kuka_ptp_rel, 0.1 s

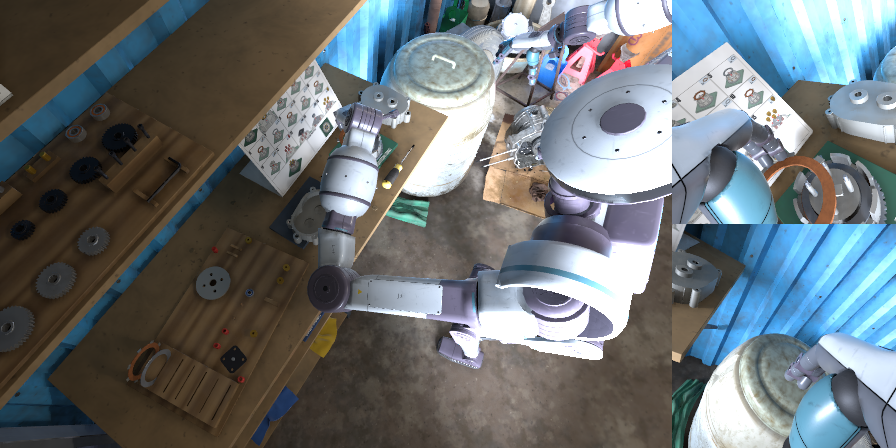R joints 62 140 -78 133 66 -11 48, 299 -654 152, -1 0 -100, 94 -35 0, 119, tips 21 -14 152, 30 130 154, 6 130 155. L joints 92 18 -66 105 47 -80 44, 689 -175 140, -3 -7 -100, -82 57 -2, 104, tips 21 4 153, 34 -118 154, 9 -122 155. Torso joints 447. Base. Camera 327 560 1185, 23 -37 -90, -89 -45 -5

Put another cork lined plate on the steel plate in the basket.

R: PTP_REL {A1 0.12, A2 0.06, A3 0.03, A4 0.12, A5 -0.08, A6 -0.15, A7 0.06}
L: PTP_REL {A1 -0.87, A2 -0.83, A3 -0.47, A4 -0.79, A5 -0.95, A6 0.95, A7 0.23}
L: GRIP(89.0)
